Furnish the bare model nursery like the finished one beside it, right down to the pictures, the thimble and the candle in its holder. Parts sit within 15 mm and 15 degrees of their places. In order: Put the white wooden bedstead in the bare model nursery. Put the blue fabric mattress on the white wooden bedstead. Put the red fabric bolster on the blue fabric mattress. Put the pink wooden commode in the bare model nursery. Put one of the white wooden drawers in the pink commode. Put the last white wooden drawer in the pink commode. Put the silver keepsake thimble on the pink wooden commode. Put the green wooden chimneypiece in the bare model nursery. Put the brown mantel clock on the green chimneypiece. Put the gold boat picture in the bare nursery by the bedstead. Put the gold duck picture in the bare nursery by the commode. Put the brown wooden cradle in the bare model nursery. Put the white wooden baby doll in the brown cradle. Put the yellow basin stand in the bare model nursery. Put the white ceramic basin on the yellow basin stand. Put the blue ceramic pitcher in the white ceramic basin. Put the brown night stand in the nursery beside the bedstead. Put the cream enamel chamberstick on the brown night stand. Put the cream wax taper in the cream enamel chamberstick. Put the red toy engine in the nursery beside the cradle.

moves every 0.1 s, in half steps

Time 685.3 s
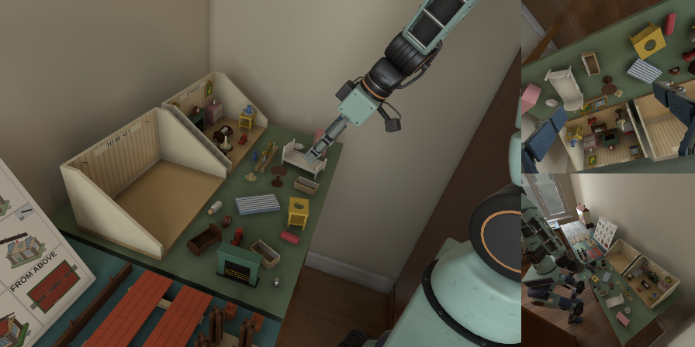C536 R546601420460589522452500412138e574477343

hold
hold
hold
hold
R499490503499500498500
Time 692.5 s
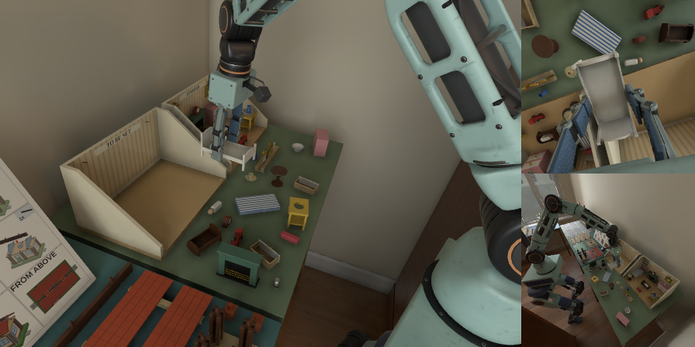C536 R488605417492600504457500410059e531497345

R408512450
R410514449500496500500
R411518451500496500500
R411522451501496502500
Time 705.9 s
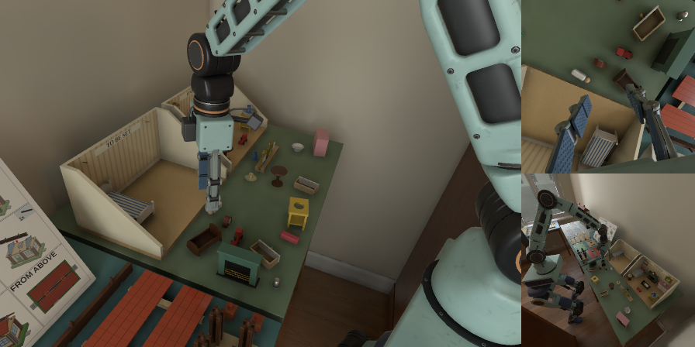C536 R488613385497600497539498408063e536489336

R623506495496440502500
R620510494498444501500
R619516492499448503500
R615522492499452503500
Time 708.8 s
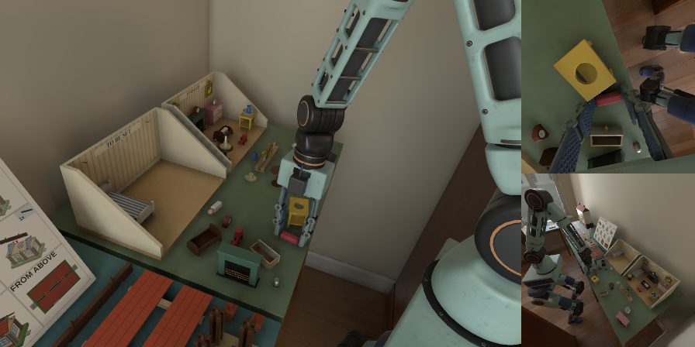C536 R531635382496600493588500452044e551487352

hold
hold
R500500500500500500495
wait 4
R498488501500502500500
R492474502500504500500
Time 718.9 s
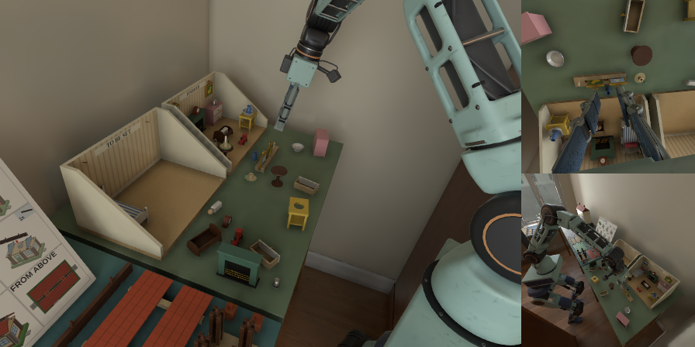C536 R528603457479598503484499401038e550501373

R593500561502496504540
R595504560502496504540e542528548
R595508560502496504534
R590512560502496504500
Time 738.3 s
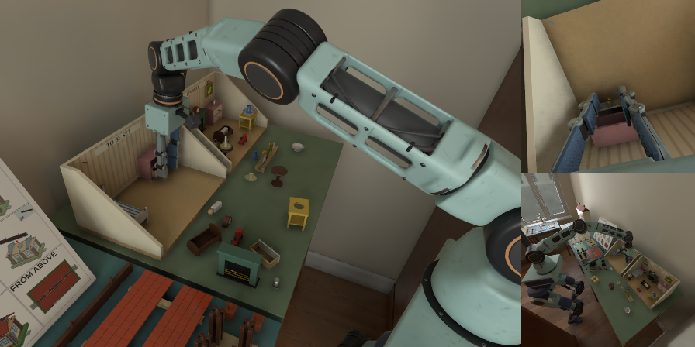C536 R453628427493600504464501407029e511534358

hold
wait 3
R496500502
R493500504
R489502505
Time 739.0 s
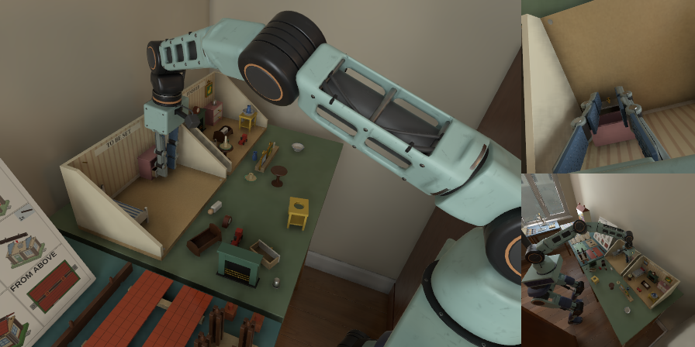C536 R453628427493600504464501407028e511535359

R487502506
R487500504
R489500505
R493500504
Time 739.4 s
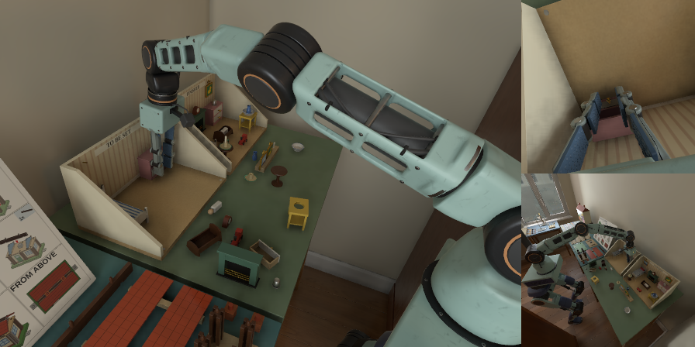C536 R450628428493600504464501407028e511539361

R496500502
hold
hold
R509500496
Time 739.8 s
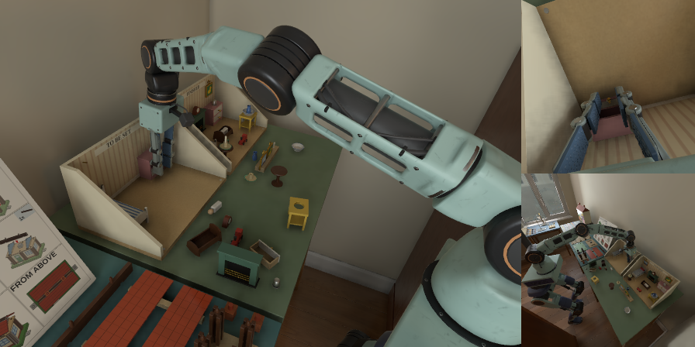C536 R450628428493600504464501407028e511540361

R521498489
R536488482500496500500
R548476476499490498500
R559468462499480498500e514420455
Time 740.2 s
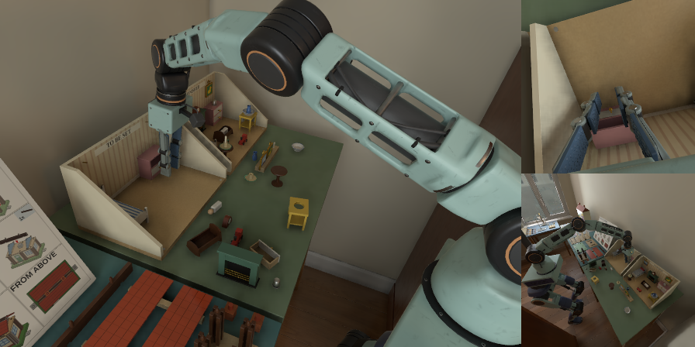C536 R457626425493600503467501405028e512529356

R569468450499472498500
R573470446501468497500
R574476443499466498500
R570480443498464496500
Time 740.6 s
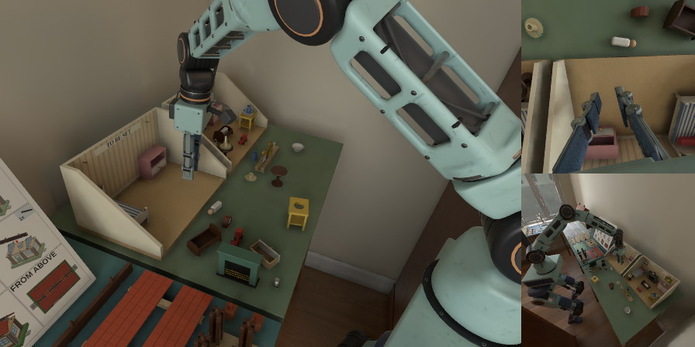C536 R472619414492600502490501401028e519509346

R565482446498464496500
R561486447499464498500
R559488448499466498540e539454474
R559490448499466498540
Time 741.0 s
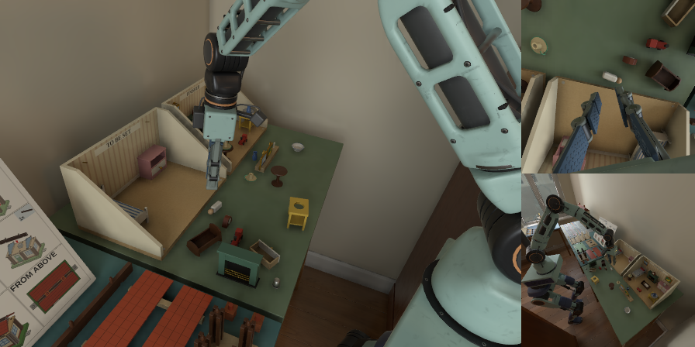C536 R486616402492600500517501401029e529496340

R558492446499466498540
R561494447497466499540
R560496446497464499530
R563500442499464498500
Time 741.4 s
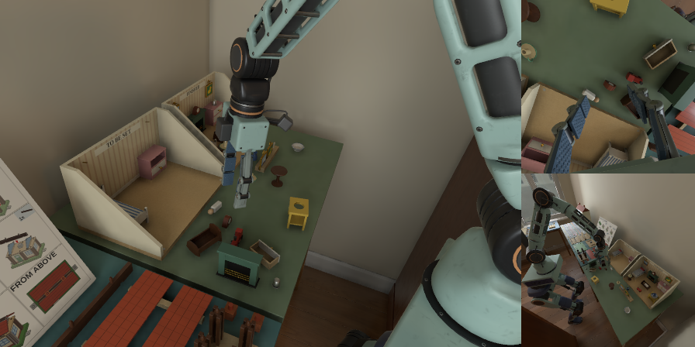C536 R499615390493600498542501409076e540487337

R564504439499466498500
R566512436497468499500e545474482
R566518440498468501500e539478485
R556524447498474501500
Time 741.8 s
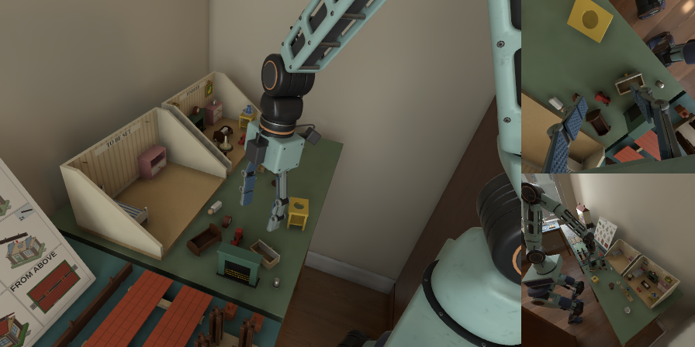C536 R514617376493600496564501423078e551481333

R542528459497482499500
R524528477499490498500
R511522490499494498500
hold
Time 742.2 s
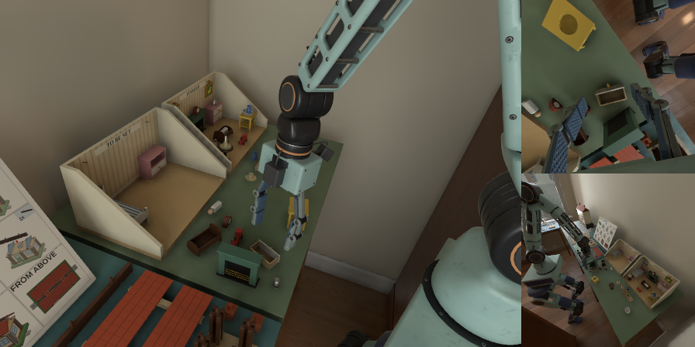C536 R520623370494600495571501430078e552481334

hold
R500500500
hold
R500502500
R500508500
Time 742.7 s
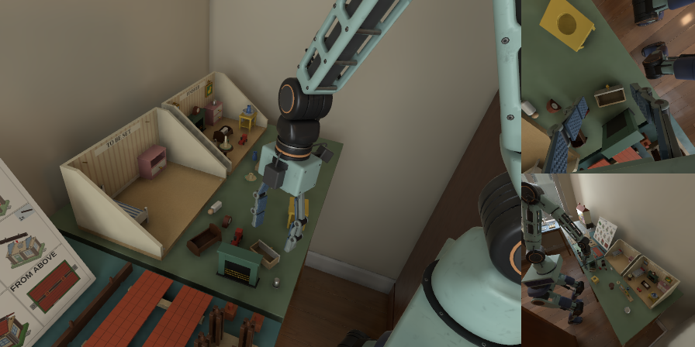C536 R520624370494600494571500430078e551481334

R500516500
R499528498501500502500
R499538498
R500540500
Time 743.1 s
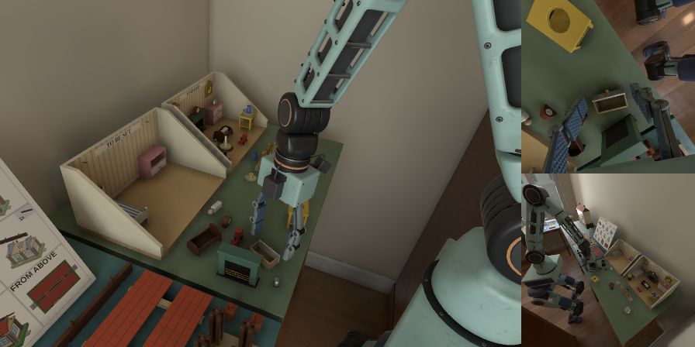C536 R520631370494600495571501430078e548483338

R500532500
R499522498
R499514498
R498508501
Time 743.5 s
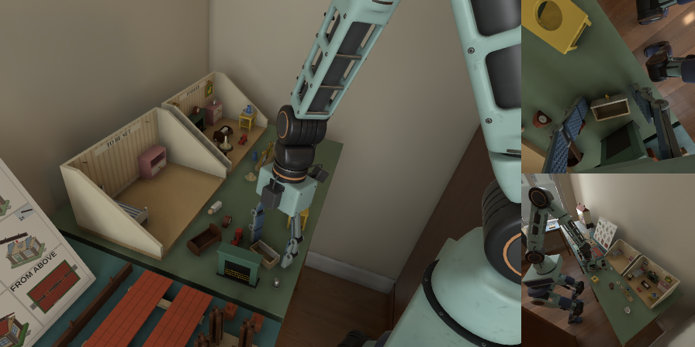C536 R520635370494600495571501430078e544486342

hold
R500500500
R500498500500500500477
hold
R500500500
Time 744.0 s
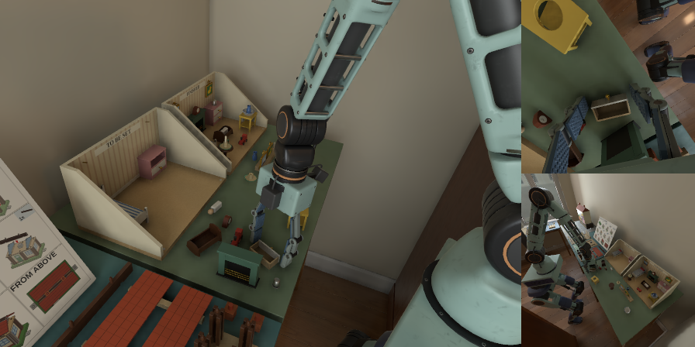C536 R520635370494600495571501430072e544486342

hold
hold
hold
R500500500500500500495
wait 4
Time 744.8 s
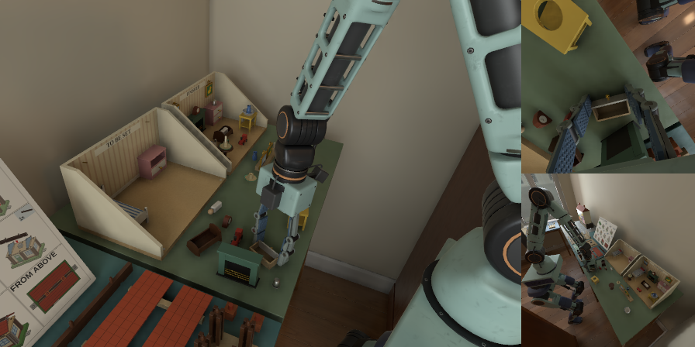C536 R520635370494600495571501430059e544486342

R498488501
R494474505500504500500
R479460521500514500500
R462454541501526502500
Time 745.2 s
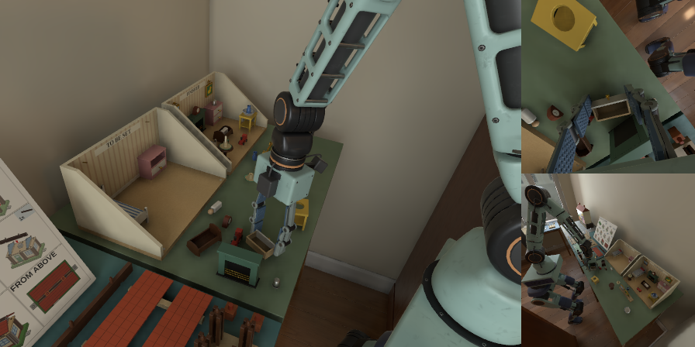C536 R516629373493600495566501425059e546484339

R444458562504538503500e483504484
R429464578504548504500e467516492
R423472583503556505500e458524501
R420478587502562508500e454532507
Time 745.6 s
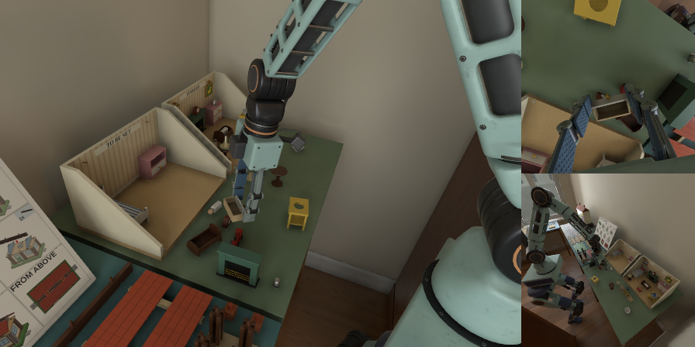C536 R501621390489599500533504406059e540487337

R418486586503564510500e450538512
R414492583504564512500e448542512
R412498579502562513500e445550516
R410504576500562513500
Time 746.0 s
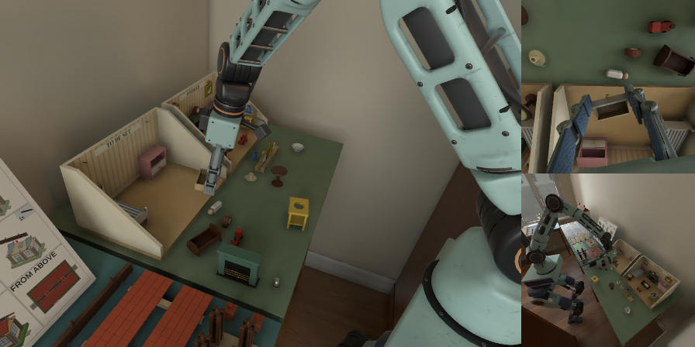C536 R482619408484598507486505401059e528497340

R408508570500556513500
R410512565500550513500
R421514553499540512500
R434512542500530509500
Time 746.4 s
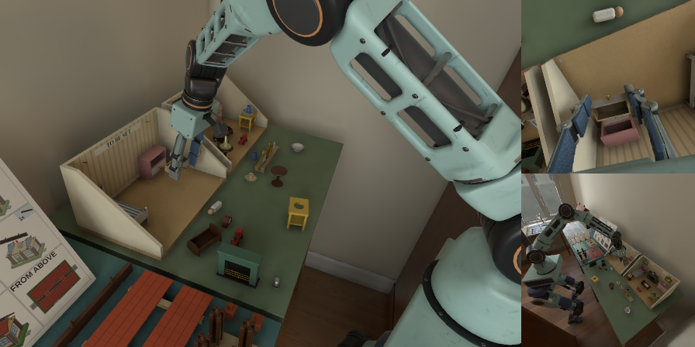C536 R464622421480597512453501412059e517511344

R455510527501516506500
R473508513500508504500
R489504505
hold
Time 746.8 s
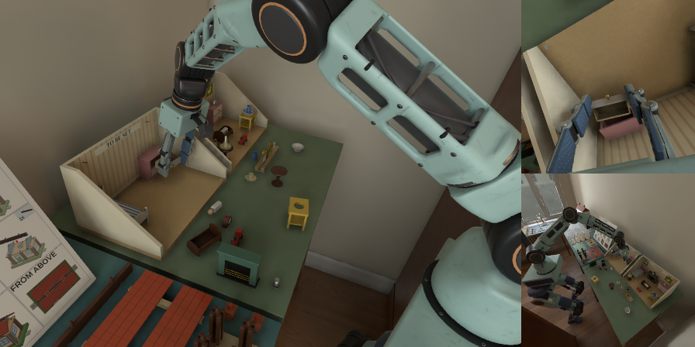C536 R459623424478597514448500415059e514516347

hold
hold
R496500502501500497500
R493500504e489514496
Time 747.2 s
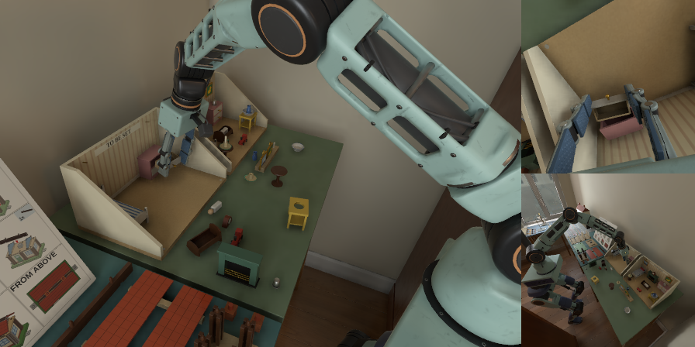C536 R458623424479597514448501415059e514517347

R488504504
R487506504500500500500
R491506504
R493502504
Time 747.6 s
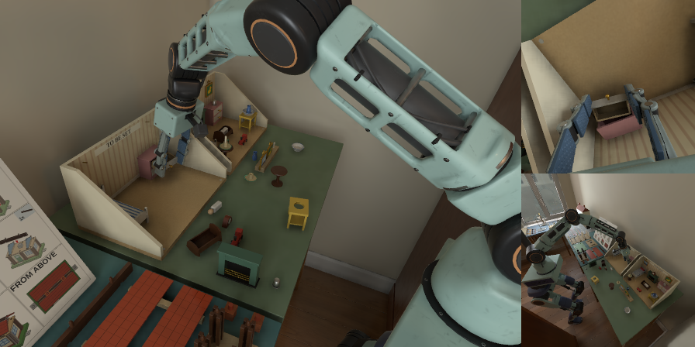C536 R456624425479597514448501415059e512520347

hold
R497500499
R498500496
R496500497
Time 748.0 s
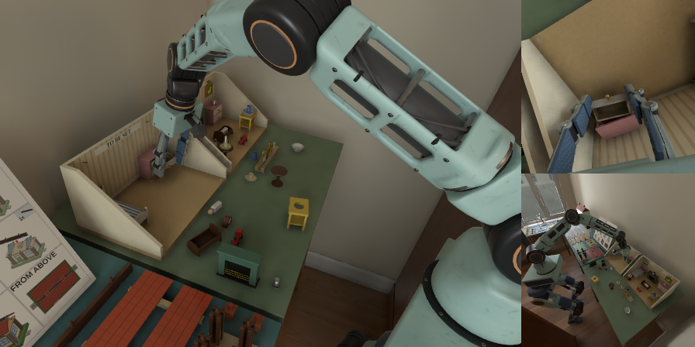C536 R455624424479597514448501415059e512520347

R495498503499498498500
R490496507497494495500
R489496510495488489500
R488496512493484486500
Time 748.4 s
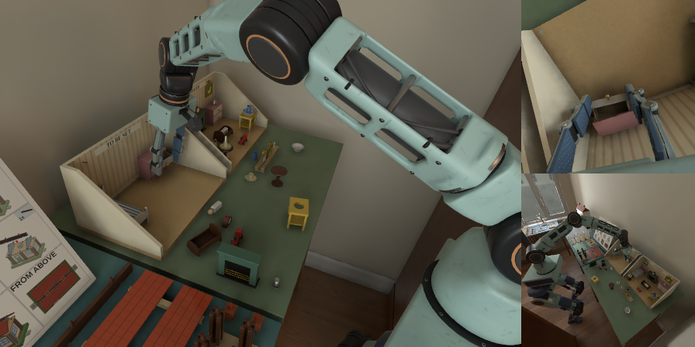C536 R453623426484598510453502412059e511524350

R488496512493484486500
R487496511494486487500
R488498508496488491500
R492500506496492493500
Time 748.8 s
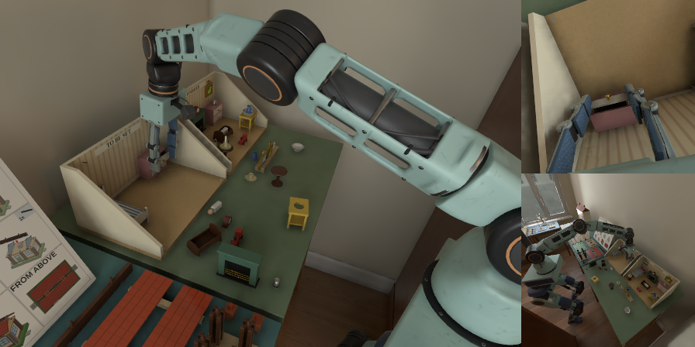C536 R451622428493600505463502407059e511535358

hold
hold
hold
hold
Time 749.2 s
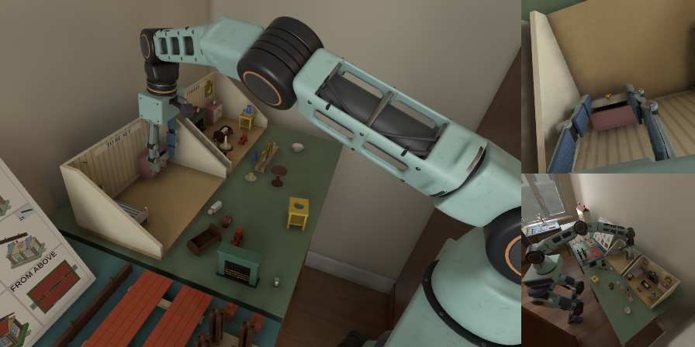C536 R450622428494600504463501407059e511537359

R500500500500500500510
R500500500500500500507
hold
hold
hold
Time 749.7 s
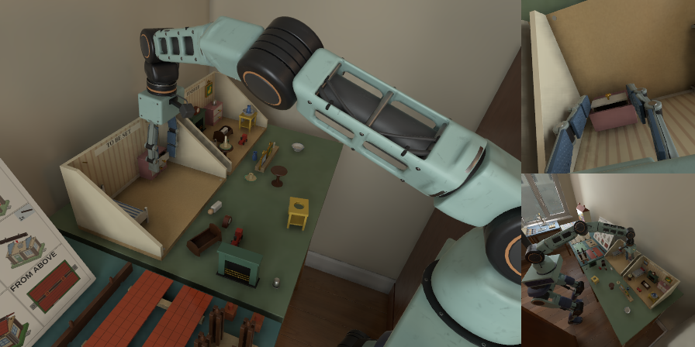C536 R450622428494600504463501407066e511537359

R502498499
R505498497
R509496496
R513496494
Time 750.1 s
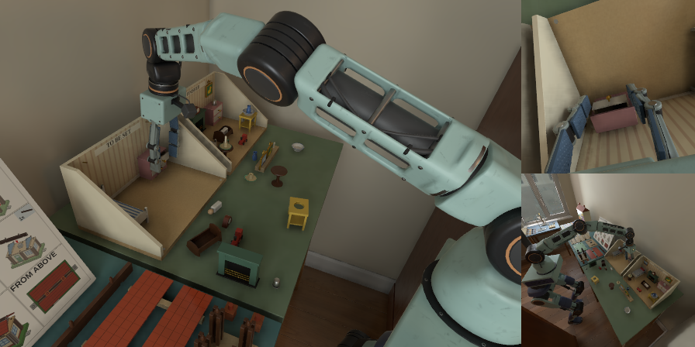C536 R452622428494600504463501407066e511535358

R509496496
R505498497
hold
hold
R500498500500500500462
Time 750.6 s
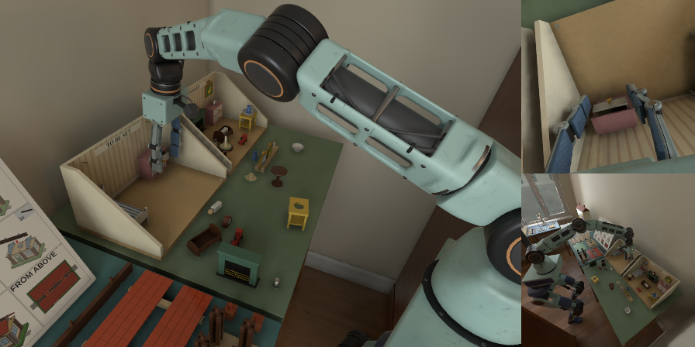C536 R453621427493600504463501407066e511533357

hold
hold
hold
hold
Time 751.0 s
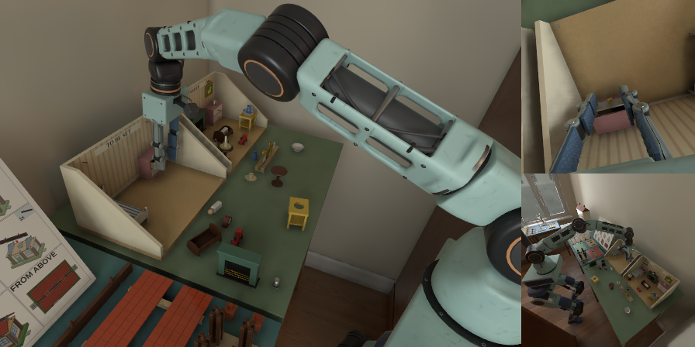C536 R453621427493600504463501407035e511533357

hold
hold
R498500501
R496500502
R491502504
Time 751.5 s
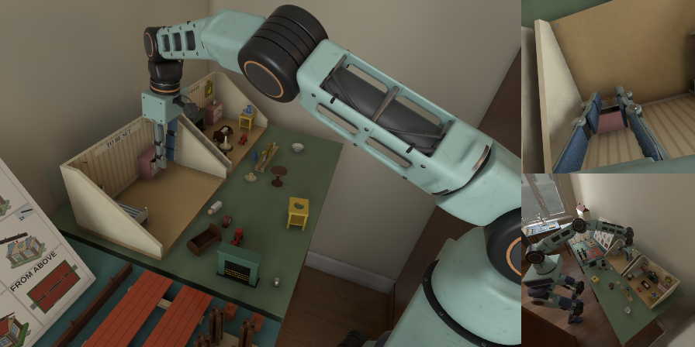C536 R452621427493600504463501407028e511533357

R487502506
R487502504
R488500504
R492500502
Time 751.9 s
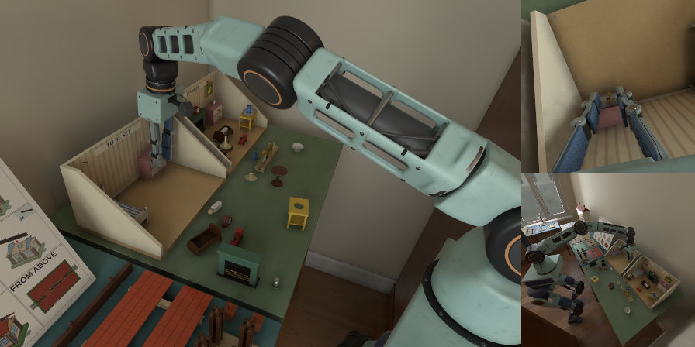C536 R450621428494600504463501407028e511537360

R496500502
R496500502
hold
hold
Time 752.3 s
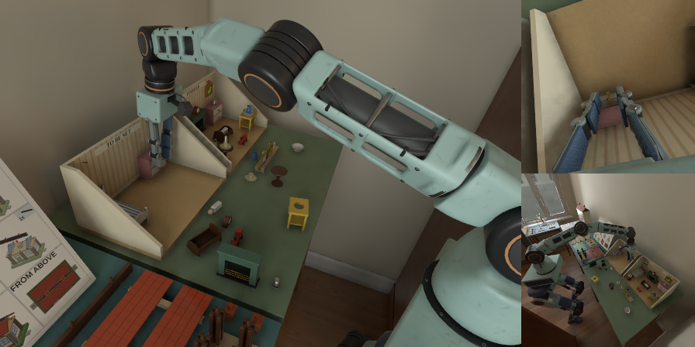C536 R450621428494600504463501407028e511538360

R508500498
R517498494
R525490488
R525482483501500502492
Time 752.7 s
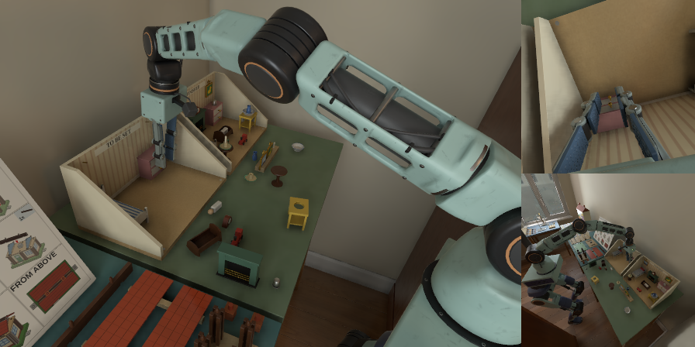C536 R453621427493600504463501407028e511532357

R521476470
R512474456502500504500e502446450
R494484447503498505500e498456447
R475500445501498506500e494478456
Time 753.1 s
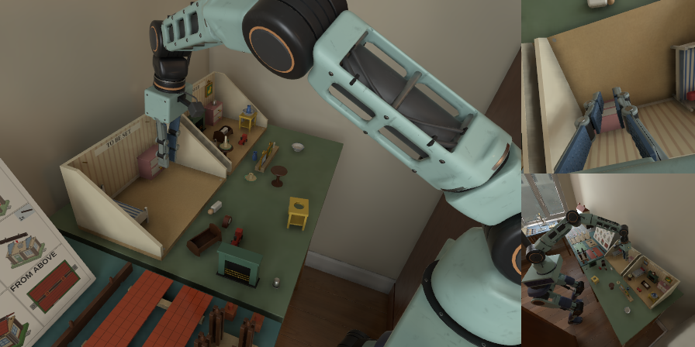C536 R455616418490599505464501407020e512521347

R453516459501500506500
R439524477503500505500
R437524495502500504500
R444520508500500504500
